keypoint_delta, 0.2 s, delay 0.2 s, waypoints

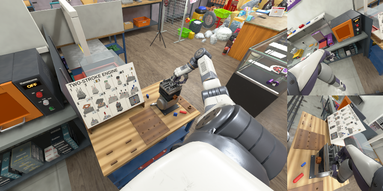R 229 574 643, -1 100 0, -100 -1 -1, 5, tips 18 30 106, 19 57 108, 6 44 74, -10 40 66, -21 39 59. L -575 301 -156, 12 98 12, 70 0 -71, 96, tips 15 12 123, 21 -106 124, 4 -106 125, -13 -107 122, -28 -104 102. Base. Head -44 47. Camera 815, 0 73 68, 100 0 0

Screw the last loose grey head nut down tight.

R505500500489500488507500512t504532478i507473475m500500495r500501495l501502495 L501500500500501499500501499 E502500
